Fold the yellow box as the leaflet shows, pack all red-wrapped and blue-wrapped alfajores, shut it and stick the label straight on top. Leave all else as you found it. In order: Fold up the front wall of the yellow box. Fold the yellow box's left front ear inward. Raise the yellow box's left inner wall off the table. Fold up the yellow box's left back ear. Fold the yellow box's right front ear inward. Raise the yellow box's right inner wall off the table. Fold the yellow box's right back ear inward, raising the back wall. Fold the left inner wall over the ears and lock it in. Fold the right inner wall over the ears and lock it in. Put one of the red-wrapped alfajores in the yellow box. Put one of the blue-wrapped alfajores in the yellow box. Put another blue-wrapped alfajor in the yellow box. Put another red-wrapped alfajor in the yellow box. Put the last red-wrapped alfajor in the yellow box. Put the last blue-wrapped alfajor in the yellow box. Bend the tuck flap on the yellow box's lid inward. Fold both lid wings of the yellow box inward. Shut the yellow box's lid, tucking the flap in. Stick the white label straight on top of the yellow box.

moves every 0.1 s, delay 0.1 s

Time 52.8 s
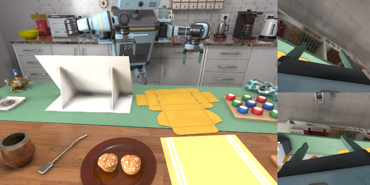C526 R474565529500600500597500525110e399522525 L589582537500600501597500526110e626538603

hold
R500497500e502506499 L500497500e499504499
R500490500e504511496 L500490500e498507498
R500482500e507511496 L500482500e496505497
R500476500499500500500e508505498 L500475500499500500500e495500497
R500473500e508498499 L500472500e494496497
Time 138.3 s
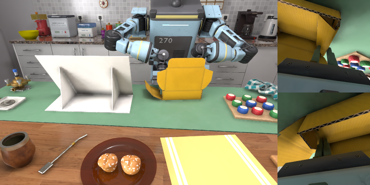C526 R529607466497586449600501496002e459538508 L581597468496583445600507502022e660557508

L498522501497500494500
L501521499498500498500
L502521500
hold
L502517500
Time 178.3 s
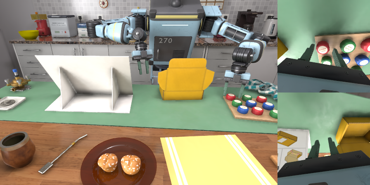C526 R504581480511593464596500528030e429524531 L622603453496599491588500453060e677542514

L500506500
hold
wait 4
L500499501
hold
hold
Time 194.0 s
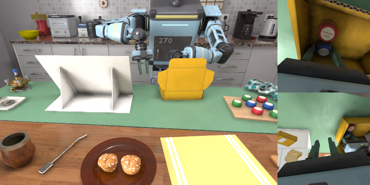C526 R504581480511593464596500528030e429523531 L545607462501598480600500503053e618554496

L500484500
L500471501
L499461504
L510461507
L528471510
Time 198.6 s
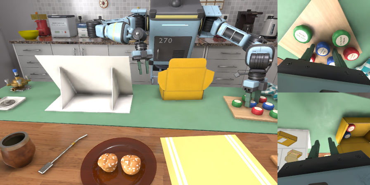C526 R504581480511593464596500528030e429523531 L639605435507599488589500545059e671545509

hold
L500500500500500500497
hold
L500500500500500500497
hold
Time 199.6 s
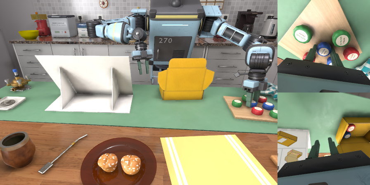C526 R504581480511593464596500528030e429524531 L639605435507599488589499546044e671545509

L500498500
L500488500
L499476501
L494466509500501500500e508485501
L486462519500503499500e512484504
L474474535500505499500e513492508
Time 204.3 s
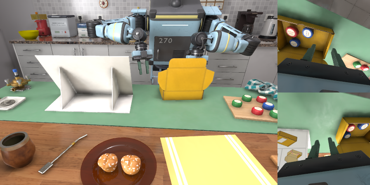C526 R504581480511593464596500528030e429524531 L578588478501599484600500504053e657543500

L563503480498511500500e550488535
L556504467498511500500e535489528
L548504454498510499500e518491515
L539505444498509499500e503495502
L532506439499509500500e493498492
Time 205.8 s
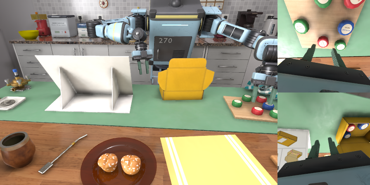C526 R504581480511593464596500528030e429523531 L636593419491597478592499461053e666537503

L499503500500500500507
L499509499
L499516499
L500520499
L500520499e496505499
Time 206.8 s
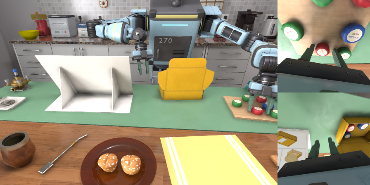C526 R504581480511593464596500528030e429523531 L636605418491597478592499461060e664541503

hold
L500500500500500500497
L500500500500500500496
hold
L500500500500500500497
hold
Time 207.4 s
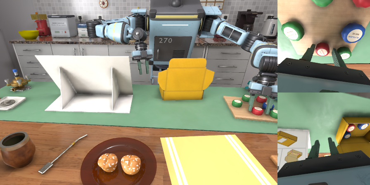C526 R504581480511593464596500528030e429523531 L636605418491597478592499461056e664541503

L500500500500500500497
hold
L500500500500500500497
hold
L500500500500500500497
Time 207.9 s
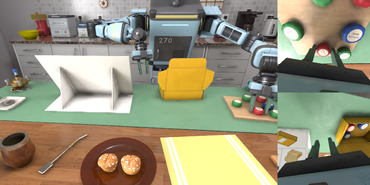C526 R504581480511593464596500528030e429523531 L636605418491597478592499461047e664541503

hold
L500500500500500500497
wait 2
L500495500500500500496
L500484500500500500509
L498471504
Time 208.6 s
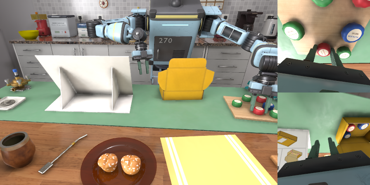C526 R504581480511593464596500528030e429523531 L636603418491597478592499461043e664541503

L493463513
L487467526
L480480541500501500500
L476494551e526497521
L473499556e523498520
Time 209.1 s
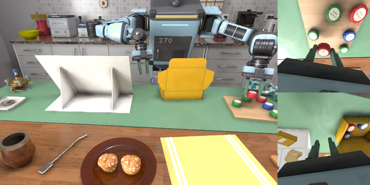C526 R504581480511593464596500528030e429523531 L629589432492597477592499460044e673536508

L471500559501501501500e519500518
L470501560e514501515
L468500557501501500500
L461500552
L453501542
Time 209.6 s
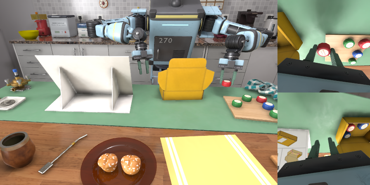C526 R504581480511592464596500528030e429523531 L613588463491597478591499459044e683536517

L443502525
L437502509501501500500
L434502498e447510464
L434502493500501501500e444506468
L437502492e443504474
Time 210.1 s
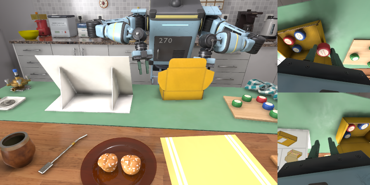C526 R504581480511593464596500528030e429523531 L581589472491597479591499458044e663542503

L443502492e446503480
L457501494
L472501496
L488500498
L497500499
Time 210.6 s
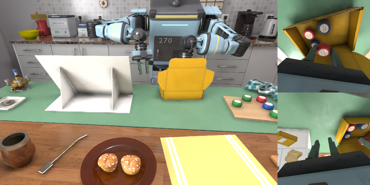C526 R504581480511593464596500528030e429523531 L557590469491597479591499458044e638543494

hold
hold
L503511499
L505522497500501500500
L504531497
L501534499
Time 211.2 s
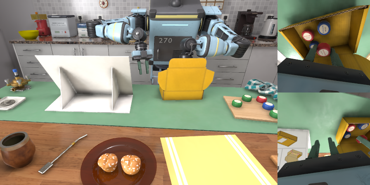C526 R504581480511593464596500528030e429523531 L558595468490597479590500457044e638546495

L500528500
L500518500
L500509500
hold
hold
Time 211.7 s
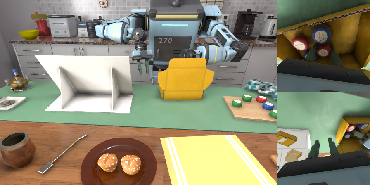C526 R504581480511593464596500528030e429523531 L558607468490597478590500457044e638552497

L500501500500500500510
L500501500500500500509
hold
hold
L500494501
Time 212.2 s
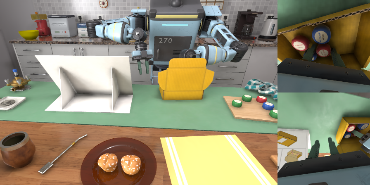C526 R504581480511593464596500528030e429523531 L558607468490597478590500457053e638552497

L500482501e501489495
L500469502e501482493
L500458505
L513460508
L537475509502500499500
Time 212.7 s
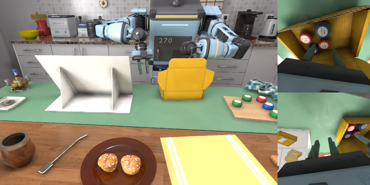C526 R504581480511592464596500528030e429523531 L558597468490597478590500457053e639546495

L557489509503501498500
L566497509504501498500e558492522
L569501508504501498500e559490528
L570502506504501498500e556490534
L569503501504501498500e549489536
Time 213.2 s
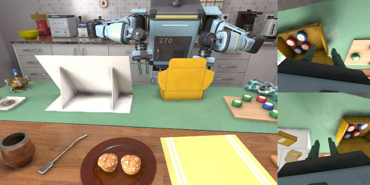C526 R504581480511593464596500528030e429524531 L588588473493598483590499456053e665540504

L568504493504501498500e541488535
L566505484504501498500e531490530
L563506475503501498500e522490523
L561506469502501498500
L561505467502501498500
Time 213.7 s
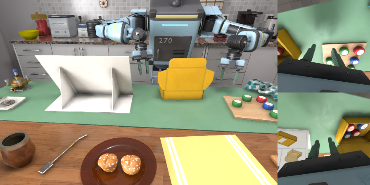C526 R504581480511592464596500528030e429523531 L624590467495599490589500454053e686535521

L559506467503501498500
L556506468503501498500
L548505473
L535504480501500499500
L520502488
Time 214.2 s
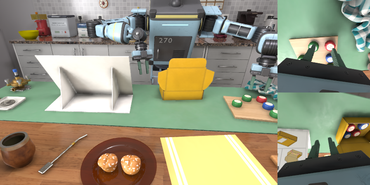C526 R504581480511593464596500528030e429523531 L655593450497600495588500453053e688533523

L507501495
hold
hold
hold
hold
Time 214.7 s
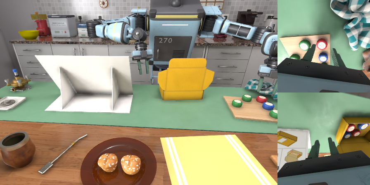C526 R504581480511593464596500528030e429523531 L660594447498600495588500453053e687534522

L498505500500503500507
L497511499500506500500
L497518499500506500500e497503497
L498521499500505500500
L499519500
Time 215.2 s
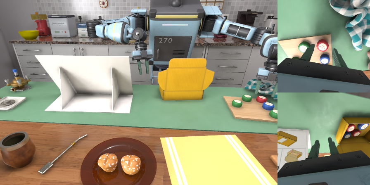C526 R504581480511593464596500528030e429523531 L659598447498600496585500447060e686535521

L500517500
L500510500
hold
hold
L500500500500500499497
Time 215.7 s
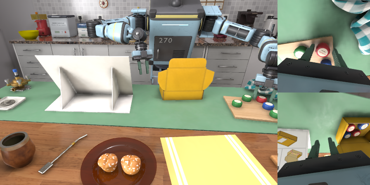C526 R504581480511593464596500528030e429523531 L659605446498600496584500445060e685537520

L500500500500500499496
L500500500500500500500
L500499500500500500497
hold
L500500500500500500497
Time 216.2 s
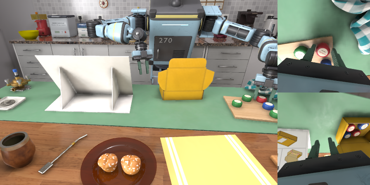C526 R504581480511593464596500528030e429523531 L659605446498600496584499445053e685537520

hold
L500500500500500500497
hold
L500500500500500500497
hold
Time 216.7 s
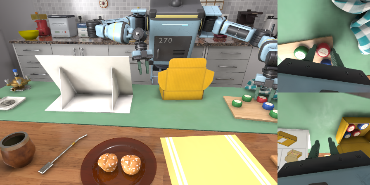C526 R504581480511593464596500528030e429523531 L659605446498600496584499445044e685537520

L500500500500500500497
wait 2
L500498500500500500496
L500489500500500500509
L499478500
L492467504500501500500
L482463511500503500500
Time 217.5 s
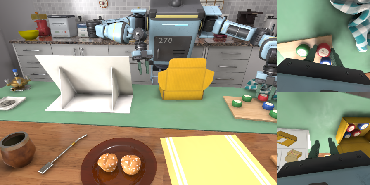C526 R504581480511593464596500528030e429523531 L659600446498600496584499445044e686536521

L467474520500505500500
L453489528501506501500e502496501
L445497532501507501500
L445499532501508500500
L445499532500508500500
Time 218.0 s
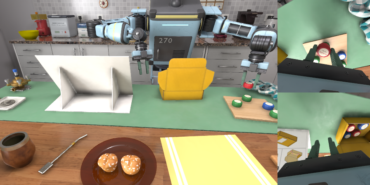C526 R504581480511593464596500528030e429524531 L639589458498600496578499438044e687532522

L444499531500508501500
L442500527501508501500e480506479
L440501522501507500500
L438501515500506500500
L438502509500506500500
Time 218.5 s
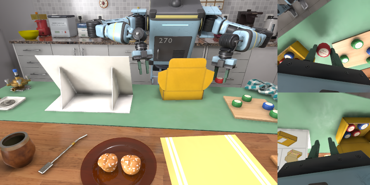C526 R504581480511593464596500528030e429524531 L608589474497600497568499427044e677536512

L438503505501506500500
L442503502500505500500e452505474
L455502501500503501500e463502482
L470501500500502501500
L485501500
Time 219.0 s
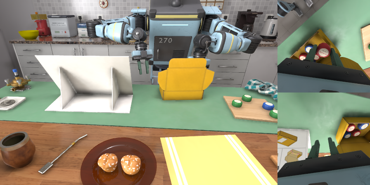C526 R504581480511593464596500528030e429523531 L577590477497600497561499421044e653540498

hold
hold
hold
L501511499
L502523498
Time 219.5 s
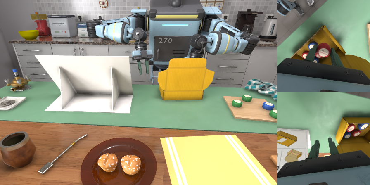C526 R504581480511593464596500528030e429523531 L573590477497600497560500420044e650541496

L502532498
L501534499
L500528500
L500518500
L500509501
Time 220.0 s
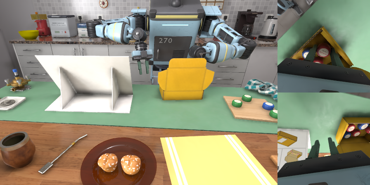C526 R504581480511593464596500528030e429523531 L574606477497600497560500420044e650548499

hold
hold
L500500500
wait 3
L500500500500500500510
hold
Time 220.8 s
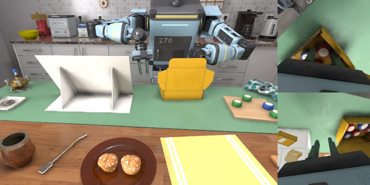C526 R504581480511593464596500528030e429523531 L574607477497600497560500420044e650549499

hold
hold
hold
L500493500
L500483500
L500469500
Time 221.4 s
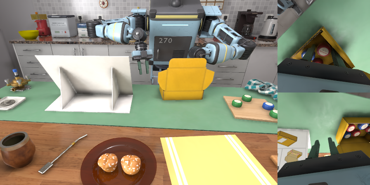C526 R504581480511593464596500528030e429523531 L574605477497600497560500420054e650549499

L501460501
L512464500499495500500
L528475499497487501500
L541488498495482501500
L547497498494479501500e542494522
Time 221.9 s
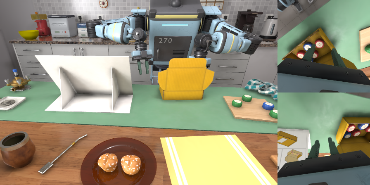C526 R504581480511593464596500528030e429523531 L582588476496600493570498429054e656542499

L549501496494478501500e541494525
L549501494495478501500e538495527
L548502488495478501500e534496527
L547503481494477501500e528495524
L546504472494477501500
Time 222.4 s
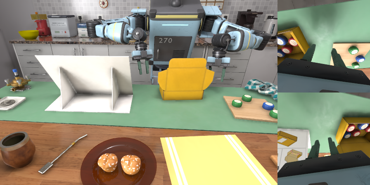C526 R504581480511592464596500528030e429523531 L608589472500598481593494464054e677539513

L546503464494478501500
L545504459494478501500
L545505457494478501500
L544504456494478502500
L544504457494478502500
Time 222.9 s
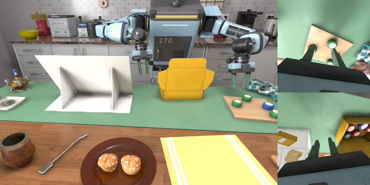C526 R504581480511592464596500528030e429524531 L633591451507596472600494507054e684538520

L543504458494478501500e495499494
L540504460494480501500e492499490
L532503468495484500500
L522502478497489500500
L510500488498494500500
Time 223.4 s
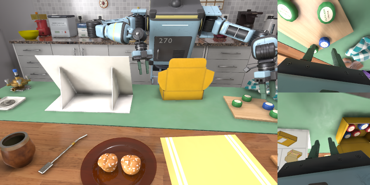C526 R504581480511593464596500528030e429524531 L654593430517593468591498542054e682538517

L503500496
hold
hold
hold
L500507500500500500506
L501514500
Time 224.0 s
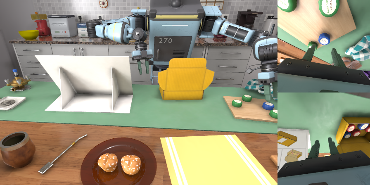C526 R504581480511593464596500528030e429524531 L656593428518593467589499545054e680539515

L501519500
L501520500
L501519500
L501515500
L500509500
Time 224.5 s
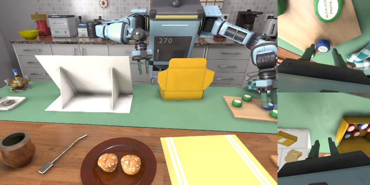C526 R504581480511593464596500528030e429524531 L656603428518593467589499545060e679542516

hold
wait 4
L500499500500500500497
L500500500500500500496
L500500500
L500500500500500500497
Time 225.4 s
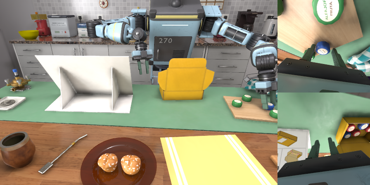C526 R504581480511593464596500528030e429524531 L656605428518593467589499545056e679543516

hold
L500500500500500500497
hold
L500500500500500500497
hold
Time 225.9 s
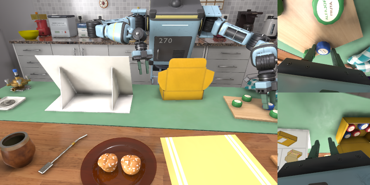C526 R504581480511593464596500528030e429524531 L656605428518593467589499545050e679543516

L500500500500500500497
hold
L500500500500500500497
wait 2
L500495500500500500496
L500485500500500500509
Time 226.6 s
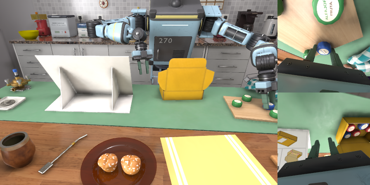C526 R504581480511593464596500528030e429524531 L656605428518593467589499545044e679543516

L497473503
L492464508e507484502
L482467517e508485504
L469481530
L460494539
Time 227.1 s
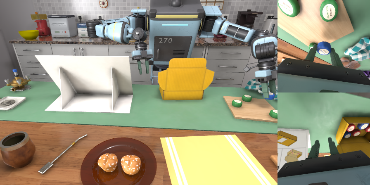C526 R504581480511592464596500528030e429523531 L652590432518592466589499545044e682537517

L457498542
L457499542
L456500543e495505496
L455500542e490506491
L453500540e484510487
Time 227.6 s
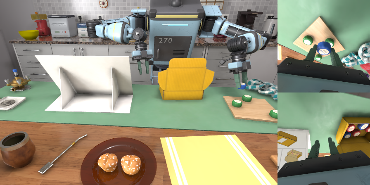C526 R504581480511593464596500528030e429523531 L630588455518593467589499545044e682540518

L449501533e475513480
L444501522e463514473
L441502510e454511468
L440502499e450498466
L441502492e449487467
